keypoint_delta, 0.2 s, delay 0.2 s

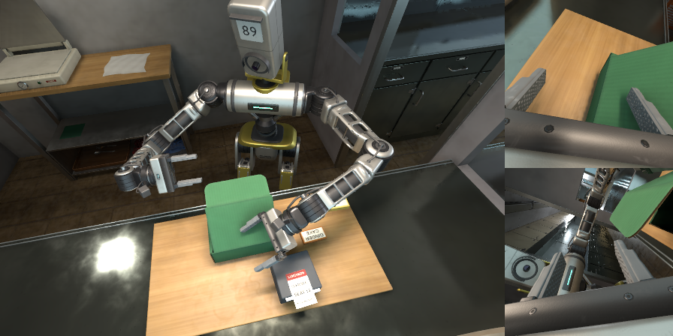R -196 560 455, 99 -4 12, 10 84 -53, 67. L -28 672 250, -78 56 -28, -35 -2 94, 110. Base. Camera 1731, -3 78 63, 100 4 0

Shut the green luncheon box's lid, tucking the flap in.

R527461503485498559493555527 L499504500501505504503501495 B500500500
